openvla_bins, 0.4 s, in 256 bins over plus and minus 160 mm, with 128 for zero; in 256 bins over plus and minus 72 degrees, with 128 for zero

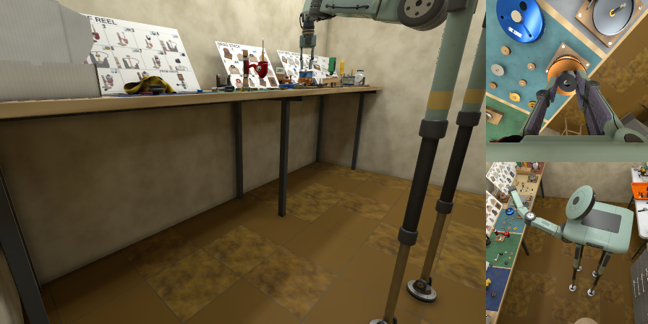R 345 -525 1320, 2 95 30, 99 3 -15, 32. Base. Camera 802, -2 -95 -30

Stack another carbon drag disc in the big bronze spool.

127 135 130 128 128 128 63 128 128 128
